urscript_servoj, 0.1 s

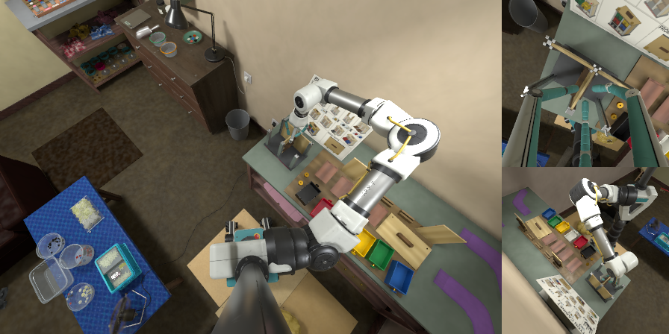R joints -44 137 32 92 -60 66 -8, 563 -276 178, 1 -1 -100, -81 -59 -1, 31, tips 0 -22 200, 19 11 199, -19 11 199. Torso joints 331. Base. Camera 87 -24 1033, 36 -2 -93, -9 -100 -1
servoj([-0.7753, 2.3995, 0.5671, 1.6125, -1.0467, 1.1541, -0.1359])
rq_move(210)
set_thumb([0.000, -0.022, 0.200])
set_index([0.019, 0.011, 0.199])
set_middle([-0.019, 0.011, 0.199])
set_torso([0.331])
set_base([0.000, 0.000, 0.0000])

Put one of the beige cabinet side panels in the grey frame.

servoj([-0.6723, 2.2938, 0.5713, 1.6166, -1.0661, 1.2817, -0.3371])
rq_move(209)
set_base([0.000, 0.000, 0.0001])
